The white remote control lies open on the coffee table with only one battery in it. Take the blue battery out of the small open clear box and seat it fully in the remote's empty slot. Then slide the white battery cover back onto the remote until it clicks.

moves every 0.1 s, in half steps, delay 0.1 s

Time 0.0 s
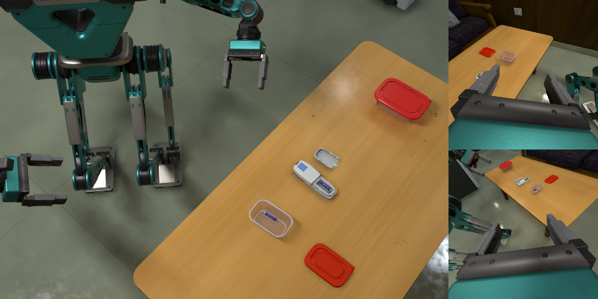C559 R408763390584549524527502404094e320750436 L516780473490546412406525524094e456756555

hold
R500504500 L500506500
R500516500e500516500 L500516500e500516500
R500526500e500528500 L500524500e500526500
R500522500e500524500 L500520500e502524501
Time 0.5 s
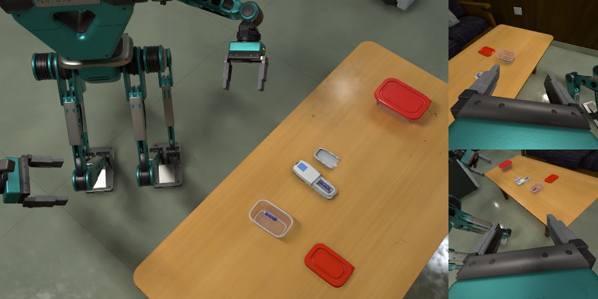C559 R408766390583549524527502404094e320751436 L516782473490546412406525524094e456758555

L500508500
hold
R500500500
hold
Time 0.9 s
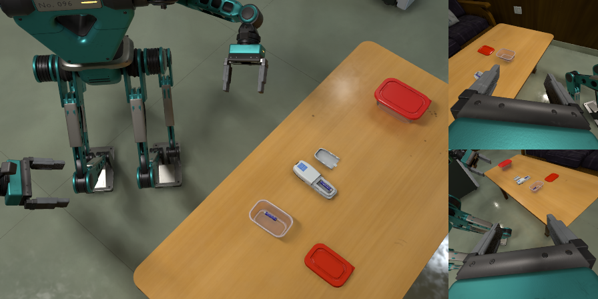C559 R408768390584549524527502404094e320754436 L516784473490546412406525524094e456761555

hold
L491516482499514485460
L483534463498532468460
L473552442498548451460
L463564428496562437460
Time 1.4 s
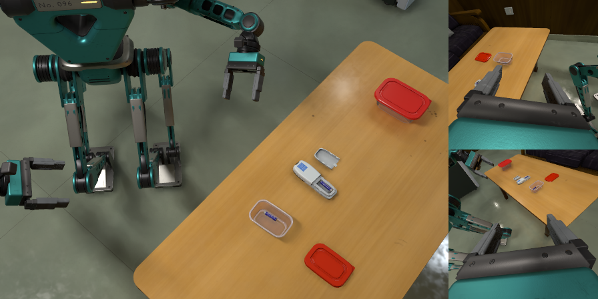C559 R408768390584549524527502404094e320754436 L513789467483548414417541539080e458763553

L459566423494570430460
L457562426492574430466
L460556431488576428500
L463552435486576430500
